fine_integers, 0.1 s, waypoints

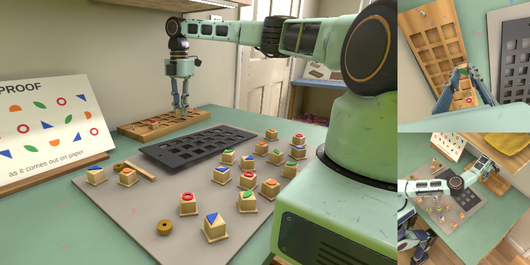R 645 -206 74, -1 2 -100, -100 -7 1, 25. Base. Camera 20 372 301, 63 -69 -36, -74 -68 0
64515,-20570,7414,-22903,21376,284,2467,0,0,0

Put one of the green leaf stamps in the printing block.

65878,-21762,6814,-22876,21416,-3,1386,-50,18,5
